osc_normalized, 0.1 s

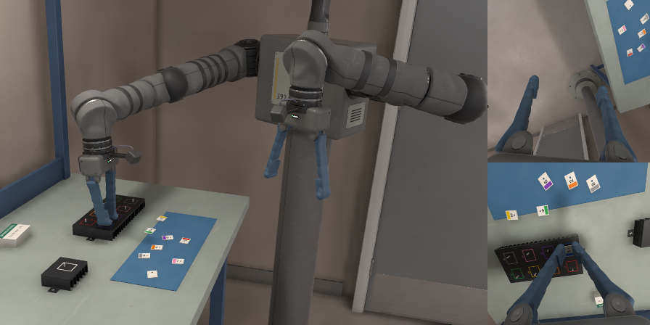R 708 -99 897, -5 8 -100, 88 48 0, 14. L 529 296 1058, 0 0 -100, -11 -99 0, 124. Camera 1306 779 1404, -74 -59 -32, -64 77 6

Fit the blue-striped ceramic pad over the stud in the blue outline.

[-0.002, 0.000, -0.008, 0.000, 0.000, 0.000, 0.83, 0.000, 0.000, 0.000, 0.000, 0.000, 0.000, -1.00]
